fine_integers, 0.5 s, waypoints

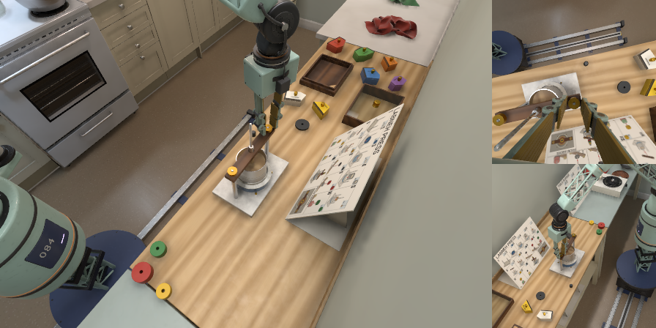R 804 374 1010, 0 0 -100, 78 63 0, 37. Base. Camera 788 -196 1626, -6 55 -83, 100 6 -3
80373,37382,100958,13536,28328,55,3709,0,0,0

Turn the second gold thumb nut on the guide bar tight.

80383,37383,100968,1639,31358,-61,3712,-3,3,-1
